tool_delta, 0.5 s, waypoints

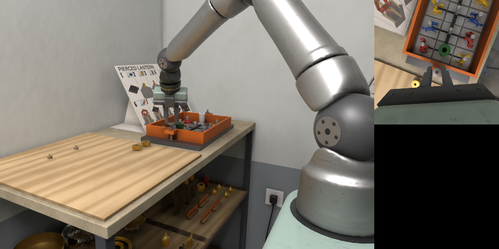R -52 237 1034, 1 94 34, 100 0 -5, 22. Base. Camera 328, 0 24 97, 100 -1 0

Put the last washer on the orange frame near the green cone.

R492500521500500500478 B500500500
